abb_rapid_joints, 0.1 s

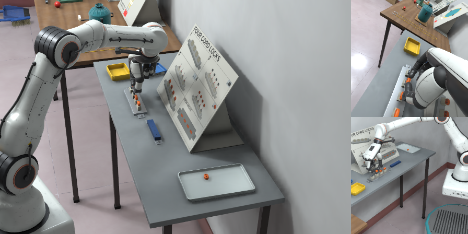R joints -16 30 82 19 65 -84, 644 298 45, -13 0 -99, 39 92 -5, 3, tips 24 48 155, 25 84 157, 9 62 97, -14 58 87, -31 57 78. Torso joints 342. Base. Camera -268 -1226 1077, 49 68 -55, 82 -58 1
MoveAbsJ [-16.1,29.5,81.6,18.6,65.4,-83.7], vmax, fine, tool0;
g_MoveTo 3.5;
Set_thumb [24.1,48.1,155.2];
Set_index [25.3,84.0,157.0];
Set_middle [9.1,61.7,96.9];
Set_ring [-14.5,57.6,86.5];
Set_little [-30.7,57.1,78.3];
Set_torso [342.0];
Set_base [0.0,0.0,0.0];

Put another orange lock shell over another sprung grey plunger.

MoveAbsJ [-15.4,32.0,78.5,17.5,69.7,-83.6], vmax, fine, tool0;
g_MoveTo 0.0;
Set_thumb [24.5,51.4,153.9];
Set_index [26.0,81.6,156.0];
Set_middle [9.0,61.7,97.3];
Set_ring [-14.7,57.9,86.0];
Set_little [-29.5,56.6,79.3];
